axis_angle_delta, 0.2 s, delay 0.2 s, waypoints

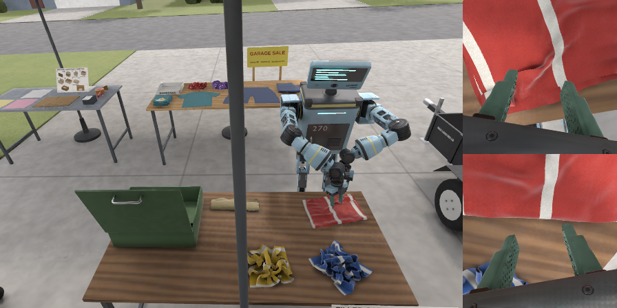R 556 -33 133, 15 10 -98, -49 87 2, 50. L 438 20 133, 21 -7 -97, -38 -93 -1, 50. Base. Camera 1730 -520 1265, -83 -6 -56, -4 100 -5

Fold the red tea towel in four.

right position: 1.0 2.1 -1.7; rotation: -0.04 0.03 -1.00 12.7
left position: -1.5 -1.9 -1.6; rotation: 0.01 0.00 1.00 14.6
base: 0.0 0.0 0.0
